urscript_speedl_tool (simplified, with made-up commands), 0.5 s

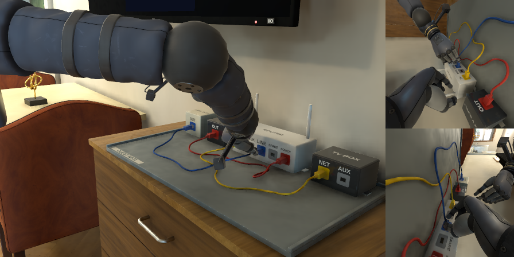R 153 344 937, 62 62 48, -61 -1 79, 2, tips 15 34 124, 16 60 125, 7 44 70, -10 40 64, -21 39 58. L 84 266 1058, 64 66 38, -51 0 86, 13, tips 15 -27 124, 16 -66 126, 7 -44 74, -10 -40 66, -22 -39 59. Base. Camera 1247, 0 29 96, 100 0 0

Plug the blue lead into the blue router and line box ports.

right: speedl(in_tool([-0.096, 0.125, -0.076, 0.00, 0.13, -0.01]), a=5)
right: rq_move(255)
right: set_thumb([-0.001, 0.017, 0.000])
right: set_index([0.002, -0.015, 0.000])
right: set_middle([0.000, 0.000, 0.009])
right: set_ring([0.000, 0.000, 0.002])
right: set_little([0.000, 0.000, 0.002])
left: speedl(in_tool([0.083, 0.181, -0.038, -0.13, -0.08, -0.10]), a=5)
left: rq_move(221)
left: set_thumb([0.000, 0.000, 0.000])
left: set_index([-0.003, 0.001, -0.001])
left: set_middle([0.000, 0.000, 0.000])
left: set_ring([0.000, 0.000, 0.000])
left: set_little([0.000, 0.000, 0.000])
set_base([0.000, 0.000, 0.000])
